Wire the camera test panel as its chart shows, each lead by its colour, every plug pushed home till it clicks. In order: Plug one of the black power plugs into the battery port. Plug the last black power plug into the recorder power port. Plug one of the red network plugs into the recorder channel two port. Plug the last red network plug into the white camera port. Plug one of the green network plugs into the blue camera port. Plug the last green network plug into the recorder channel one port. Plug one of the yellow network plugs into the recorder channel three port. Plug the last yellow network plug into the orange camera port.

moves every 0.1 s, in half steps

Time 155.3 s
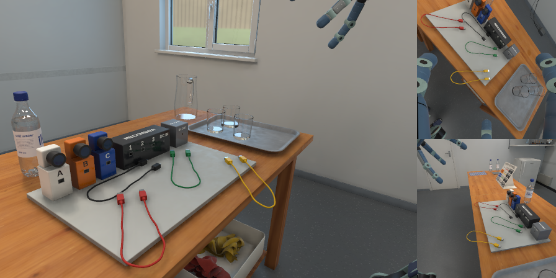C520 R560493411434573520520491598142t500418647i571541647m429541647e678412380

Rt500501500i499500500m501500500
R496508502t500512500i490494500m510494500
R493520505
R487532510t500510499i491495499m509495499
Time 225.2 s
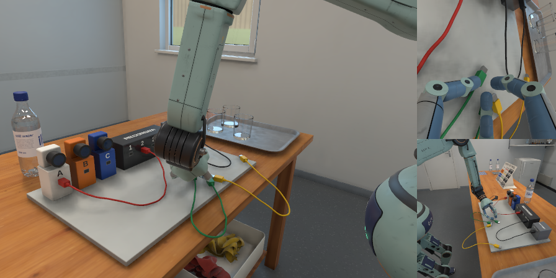C520 R495589417508560580589460521016t500482645i513508644m486508644e517470367

R499532522t500505498i493496497m507496497
R499522510t500495503i507504504m494504504
Rm489503505
Rt500495503m485504507
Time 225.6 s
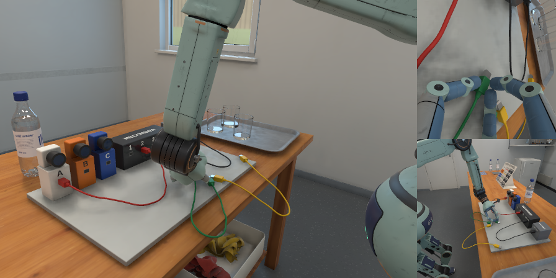C520 R495594421511560579590460518012t500482645i512507644m495510641e516475369

Rt500498501i498499501m492497506
R500504502t500499500m494494504
Rm503495500
Rt500505499i494496497m507495496
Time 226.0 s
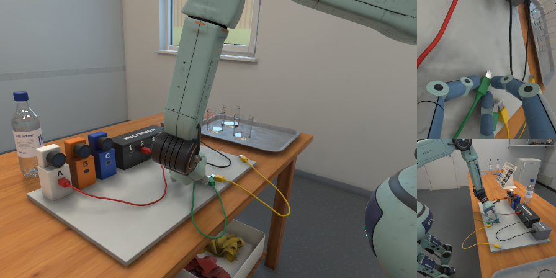C520 R495594421511560579590460518018t500481646i513508647m486509647e516475369

Rt500516493i482490488m519488487
Rt500525486i473484478m528483477
R500496500t500519489i481489486m522485483
R500490498t500518489i485490488m523484481
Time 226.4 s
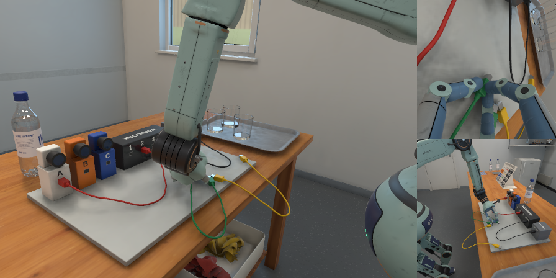C520 R495594421511560579590460518005t500486645i504503641m490508645e516475369

R500480498t500521487i484489487m526482478
R500466500t500516491i490493493m520485484
R500468500
R500484500m519484485
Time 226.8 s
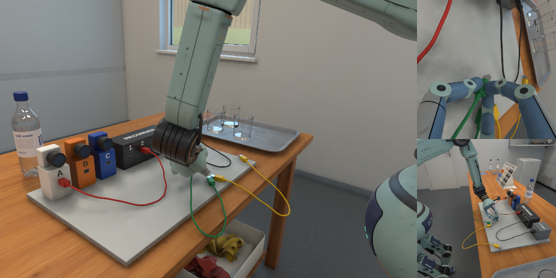C520 R495588421510560579590460518005t500486645i504503641m491508645e518470368

hold
hold
R494486499495496509500
R487472495490492519500m519483485
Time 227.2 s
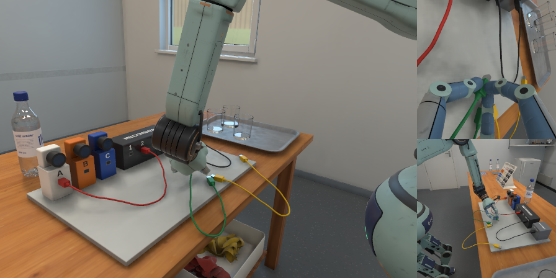C520 R494587421508561579591463520005t500486645i504503641m490508645e519467369

R479466492487488526500i491494494
R471470491486486530500
R465476490486486534500m518482484
R463482490486486534500t499519489i488492491m521480481
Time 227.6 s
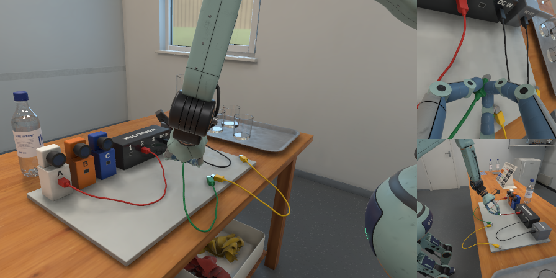C520 R489581419489568573594482530005t500486645i504503641m490508645e525456370

R463486490486486532500t499518490i489493493m520481483
R465488490484486534500t499521487i487492490m523479479
R465492490484484534500t499523485i484490488m526478476
R465494490486484534500t499524484i483490487m527477474
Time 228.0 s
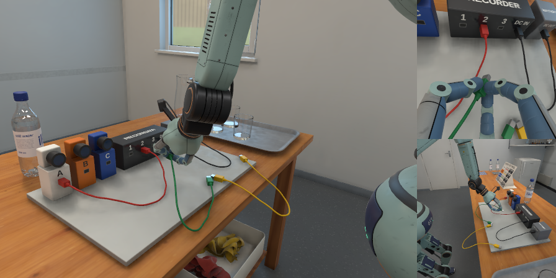C520 R479578416462569562590512541004t500486645i503503641m490507645e529452373

R465496492486484534500t499524484
R463500492484484534500t499524484i484490487
R463502492484486534500
R463502492484486534500
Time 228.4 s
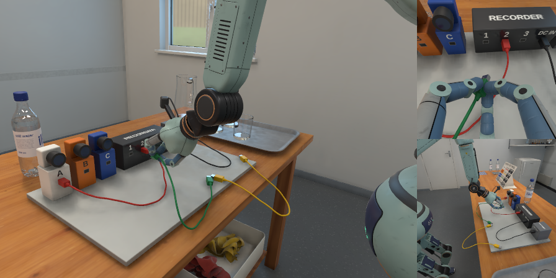C520 R472577414443564551581535547004t500486644i503503641m490507645e529454378

R463504494486484534500t499525484i485491488m527476473
R461508497486484534500
R461512495484484534500
R461514497484484536500t499525483i485491489
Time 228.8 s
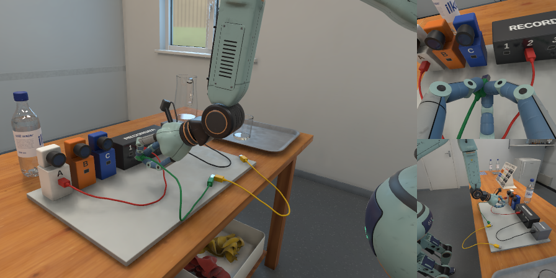C520 R462578412422551535562561549004t500486644i503503641m490507645e528462384

R462516499486484536500
R460520503486484536500
R459524507486484534500t499525483i486492489m527476472
R463528509486486532500
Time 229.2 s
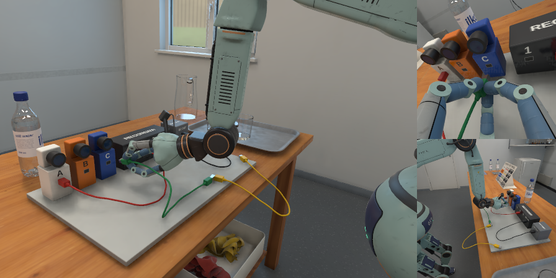C520 R453582412408533521539579548004t500486644i503503642m490507645e525477392

R469526510489488529500t499525483i487492490m527475472
R477524511493490523500t499526482
R489514507495496513500t499526482
Rt499524484i490494493m525476474
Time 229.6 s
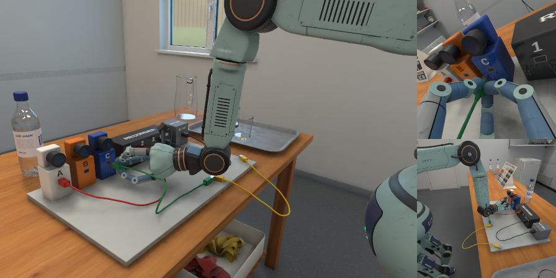C520 R448586414403519513523587544004t500486644i503503642m490507645e525490397

R500500500500500502500t499519489i497498499m519478482
Rt499519488i498498499m519478481
R498502502t499519488
R493502507502504500500t499519488
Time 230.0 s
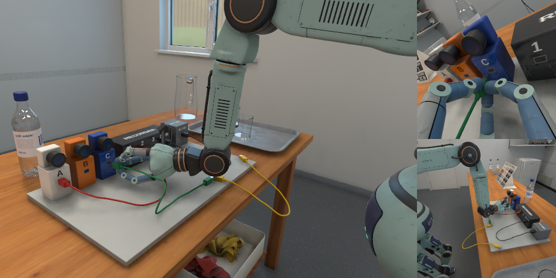C520 R448586414403518513522587544005t500486644i504503642m490507645e525490397

R487504512506508497500t499520488i497499499
R487504510t499520488m519477481
R491502507502504500500t499520488i498499499
R493500507t499520488
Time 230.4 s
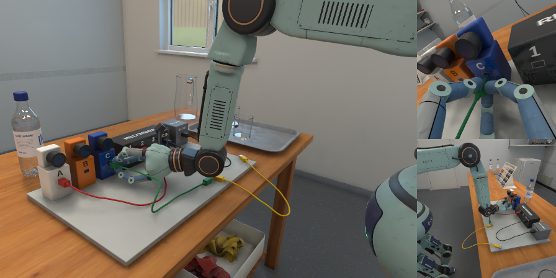C520 R445587416403519518525586545005t500486644i504503642m490507645e524491396

R491500507t498520487m519477480
R489502507505500505500t498521486i497498498m521476478
R487504510507500511500t498524484i493496496m524475475
R487502512t498526482i490494494m526474472
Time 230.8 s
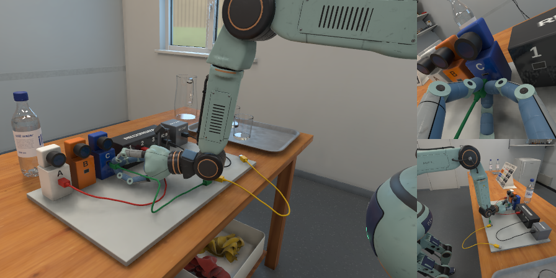C520 R445587416403515518522585548005t500486644i504503642m490507645e523495396

R485500512t498526482i489494493
R483498512t500522487i479487481m529482476
hold
hold
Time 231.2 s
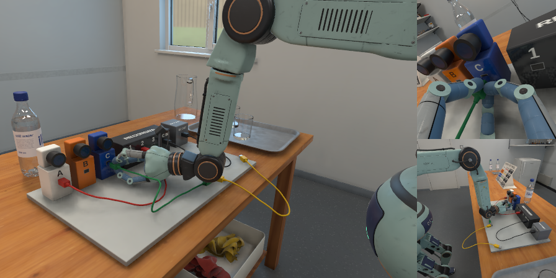C520 R444587417403513518520585548002t500487643i501501639m492509645e523495396

Ri483490485
hold
Rt500517490i484491486
hold
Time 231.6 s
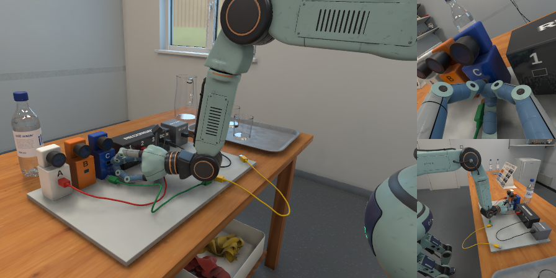C520 R442587418403513518520585548000t500491642i499499638m497509643e523496396

R502500500t500495505i512507509m493497504
Rt500496504
Rt500499503
R504494498502500500500t500500501
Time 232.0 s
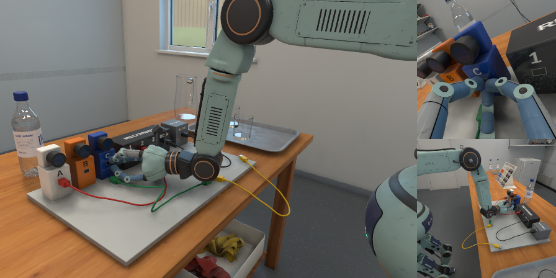C520 R442587418403513518521585548007t500487646i508504645m491507647e523496396

R515478490504500498500t500501500
R517474488504498498500m499500500
hold
hold
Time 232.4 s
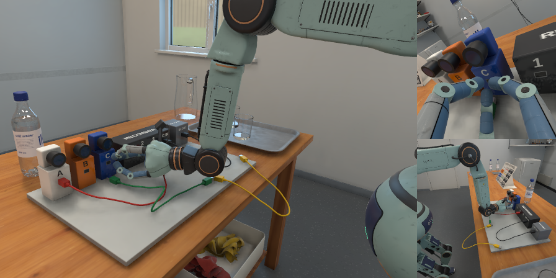C520 R445584416403514518521584550008t500487646i510506647m490506647e524491396

hold
R502496498509498493500
R505492495519496488500t500494500i506503500m495503500
R507488493526494483500t500490500i509506500m491505500
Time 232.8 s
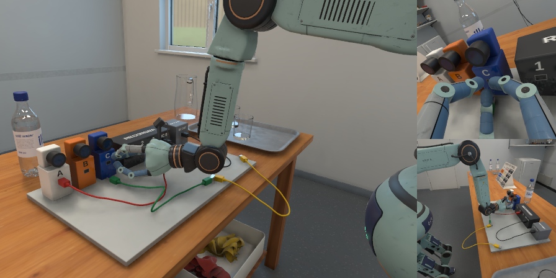C520 R446583416403517517524579556011t500486646i512507647m489507647e524488395

R507488493530492480500t500491500
R507492493530492478500
R507494491532492478500
R507494491532492478500i501500500
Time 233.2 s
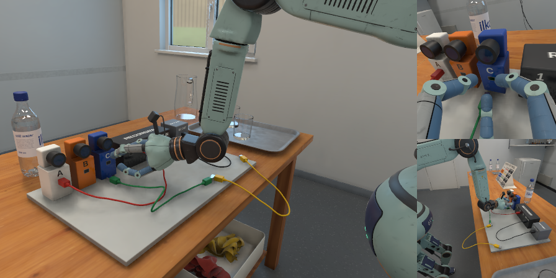C520 R447581414406528517531560574029t500477646i519512647m481511647e525480394

R507494491530492478500
R505496491530492478500
R505496489532492478500
R505498489532492478500
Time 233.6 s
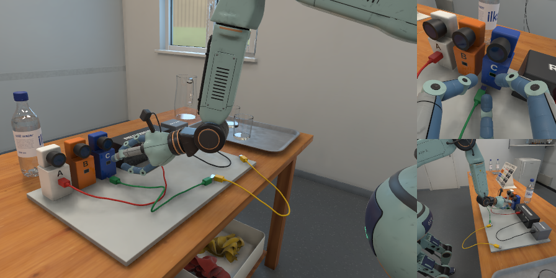C520 R449581412410539520534535587029t500477646i520511647m480512647e526473390

R507498489530492478500
R505498491530492478500
R505500489532492478500
R505502487532494478500
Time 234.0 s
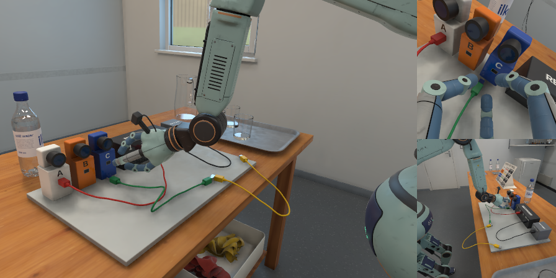C520 R450581410416548524532508594029t500477646i520511647m480512647e525468386

R505502489532494478500
R505502489530492478500
R505502489532492478500
R505506487532492478500
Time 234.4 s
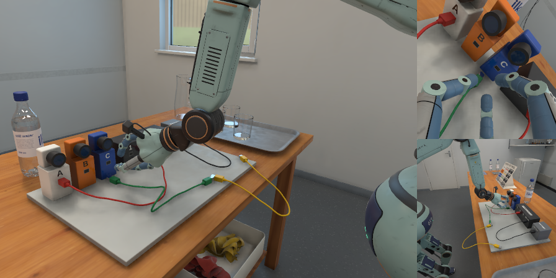C520 R451581408422554532526481595029t500477646i520511647m480511647e524465380

R505508489530494478500
R501508492524494483500
R500508496519496488500
R500506498511498493500
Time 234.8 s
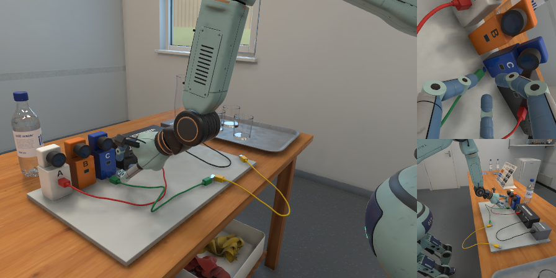C520 R452583406428557539518461590029t500477646i520511647m480511647e522465376

hold
hold
R485508508500504502500
R470520516502506504500
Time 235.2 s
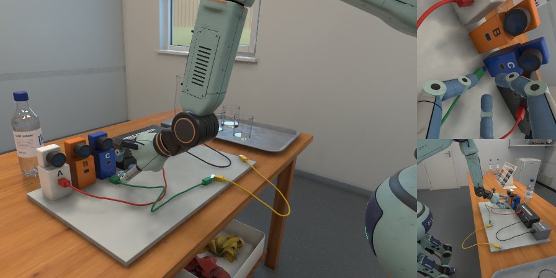C520 R451584407429557541518459589029t500477646i520511647m480511647e522466376

R466528516502506504500
R471530514500506502500t500501500m501499500
R481534510500504502500t500507497i491495496m509495496
R489532505t500503500i498499500m502499500
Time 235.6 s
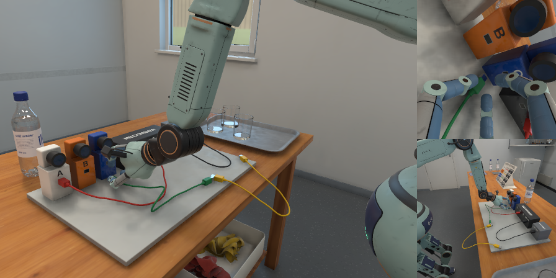C520 R445591410429555544523459588025t500479646i518510646m483510646e518475376

R494520503t500508497i489494495m511494495
Rt500497501i503501501m498501501
Rt500503499i495497498m506496498
Rt500510496i490494495m511492494
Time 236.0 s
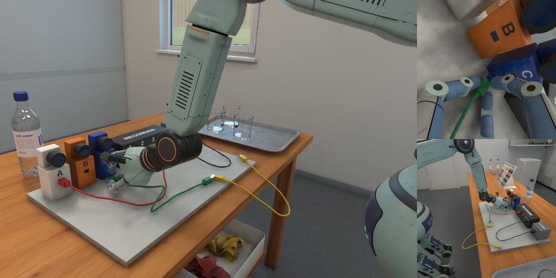C520 R444593410429555544523458588017t500481645i514508644m487509645e518478376

Rt500519490i478487485m522486484
Rt500524486i475486480m526483478
R502498498i483491486m523480479
R506496497t500521489i489495493m521482483
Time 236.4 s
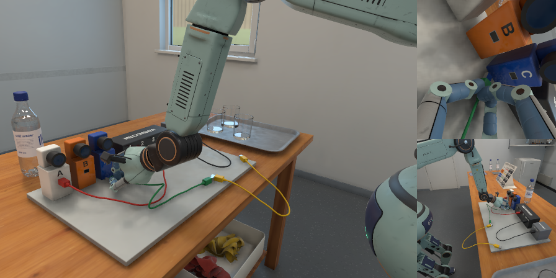C520 R444593410429555544523458588000t500493641i490495627m501505638e518478376

R506492497i500500505m513487489
R506486497t500513493i502501507m512487489
R505474495t500493505i520511519m489500507
R504466498i523514518m487504508
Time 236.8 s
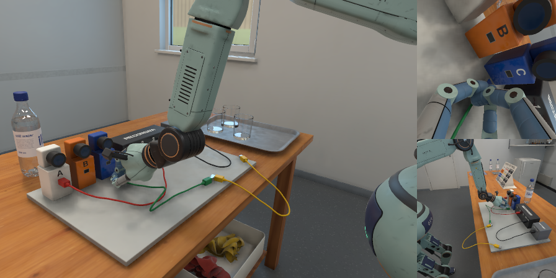C520 R445590409429555544523458588001t500494643i489493630m503505640e519474376

R502478500t500494504
Ri518510512m494500503
R500500500
Rm499497500
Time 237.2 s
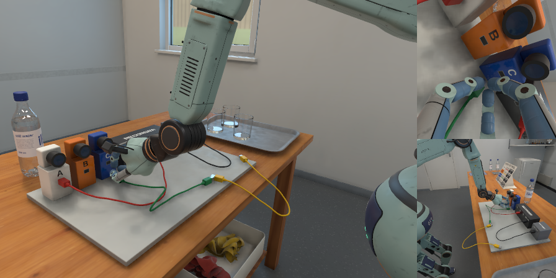C520 R446587409429555544523458588008t500488647i510506646m490508647e519471375

R504500498t500492500i508505500m492502500
R509500493t500489500i510506500m490504500
R515500490
R517500490
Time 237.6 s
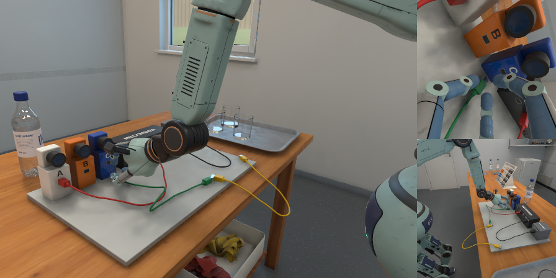C520 R447587408429555544523458588024t500480647i517510646m483510647e520471375

R517500490
R517502490
R511502493
R505500495
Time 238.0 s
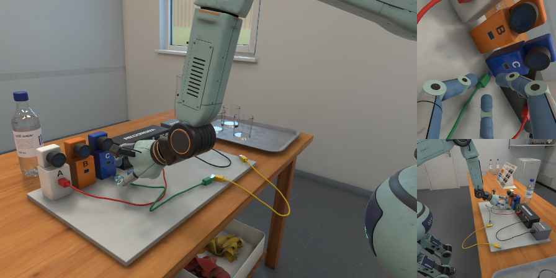C520 R451587406429555544523459588030t500477647i520512647m480512647e520470374

hold
hold
hold
R490506513500502500500t500502499i497498499m503498499
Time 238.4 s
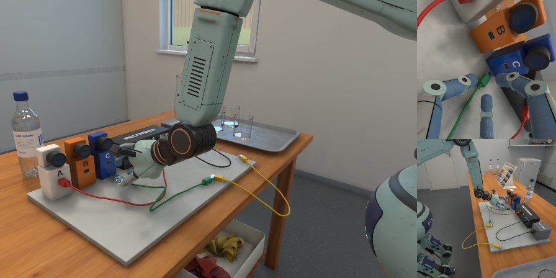C520 R451587406429555544523458588030t500477647i520512647m480512647e520470374

R481510526500504500500t500506498i492495497m508495497
R479516529500504498500t500503499i496498498m504498498
R481520524500504500500t500506498i492496497m508495497
R488526516t500498502i504502502m496502502
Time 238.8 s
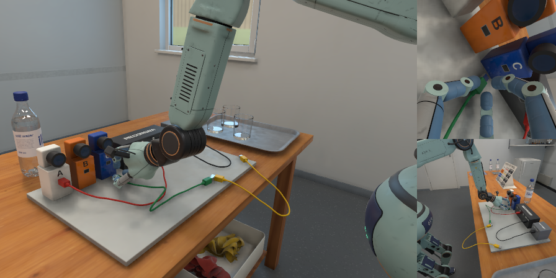C520 R447591412431555546525458587015t500483645i513508644m487507644e519474376

R493526509
hold
R498504502t500498500
R500502500
hold
Rt500497500
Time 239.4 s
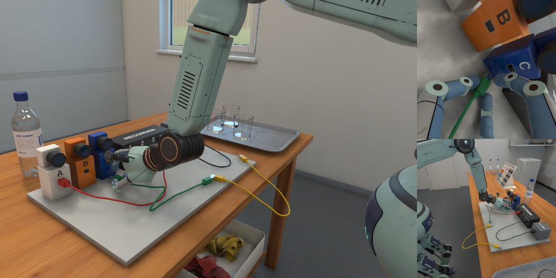C520 R446593413431555547526458587025t500480646i519510647m482510647e518478377

R500502498t500497501
R500502496t500503501i496498500m504497500
Rt500503501
Rt500504501i495498500m504497500
Rt500505500i495497500m505497500
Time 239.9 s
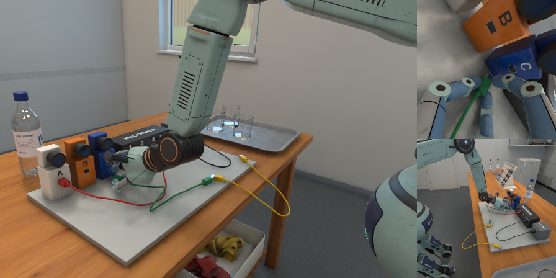C520 R446594412431555546526458587019t500483647i516509647m485509647e518478377

Rt500501499i499499499m502499499
Rt500509495i489493493m513491492
Rt500516491i481489487m522486485
Rt500511495i489494494m513490492
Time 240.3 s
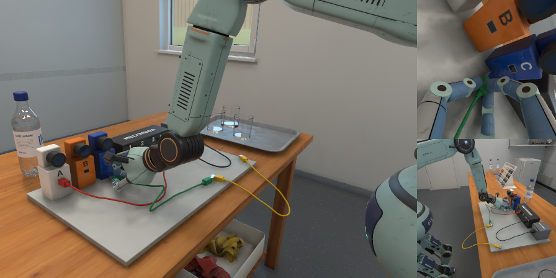C520 R446594412431555546526458587007t500485646i505503641m490510646e518478377

R500498500i496498498m510489493
R502492500t500512493i494497496m513486490
R504484498t500515492i491495494m516484488
R505472495t500516491i490495493m517483486
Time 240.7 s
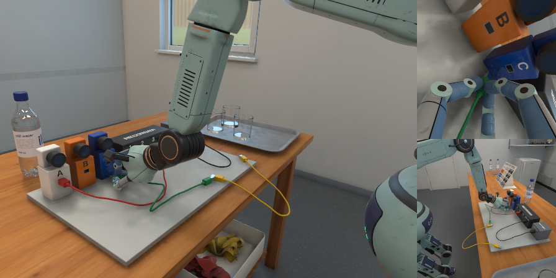C520 R446593412431555546525458587007t500485646i505502641m489509646e518476377

R505464495
R504476498i491495494m517483486
hold
hold
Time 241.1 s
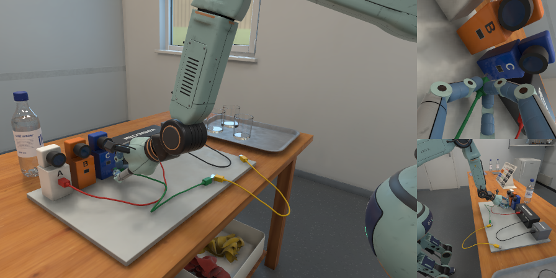C520 R447587411431555546525458587006t500485646i503502641m489509646e520472376

R498496500501504506500t500517491i491495494m518481485
R500490500502508514500t500518490i490495493m519481484
R500490500502510516500m519480484
R500492500502508514500
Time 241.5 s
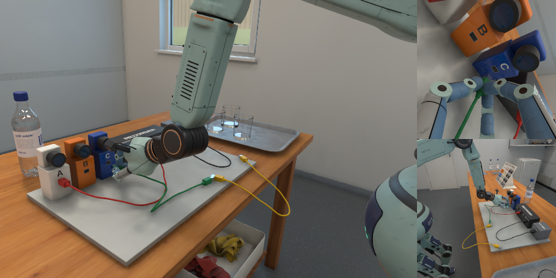C520 R447585411429549550533460586005t500485646i503502641m488508646e519473375

Rm519480483
R500498502
hold
hold
